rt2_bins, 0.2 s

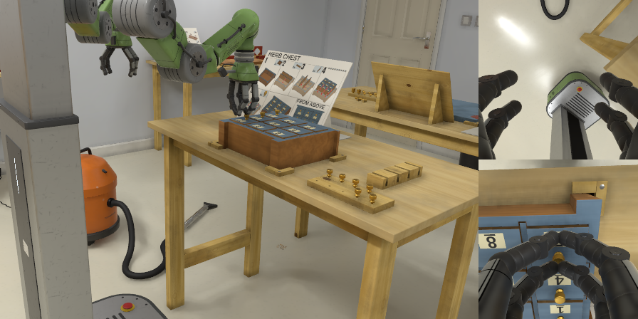R 472 -51 124, 1 0 -100, 0 100 0, 0, tips 18 -5 147, 18 7 147, -18 6 146, -18 -7 146. L 325 513 175, 0 0 -100, 64 -77 0, 83, tips 18 49 146, 18 -50 146, -18 -49 147, -18 50 147. Base. Camera -399 -1126 435, 59 74 -32, 79 -62 4

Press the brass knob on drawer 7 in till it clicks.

0 129 128 135 128 128 128 218 128 117 129 128 138 129 128 138 129 128 117 129 129 128 128 128 128 128 86 128 128 128 128 128 128 128 128 128 128 128 128 128 128 128
